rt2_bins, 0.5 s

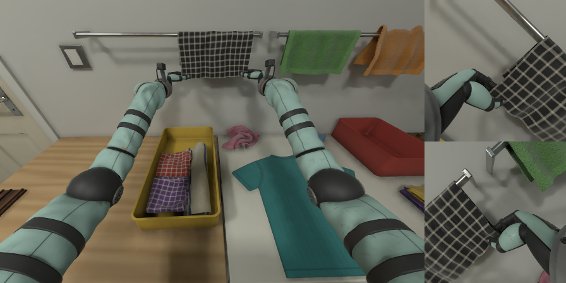R 841 -120 348, 58 81 0, 81 -58 0, 2, tips 13 34 102, 18 47 104, 4 51 104. L 846 101 338, 57 -82 0, -82 -57 0, 9, tips 13 -29 104, 18 -50 105, 4 -51 105. Base. Head 0 24. Camera 207 0 498, 80 0 -60, 0 -100 0

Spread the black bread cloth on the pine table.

0 128 128 128 128 128 128 255 128 130 127 128 127 128 128 127 128 128 128 128 128 128 128 255 128 124 126 128 131 127 128 130 127 128 128 128 128 128
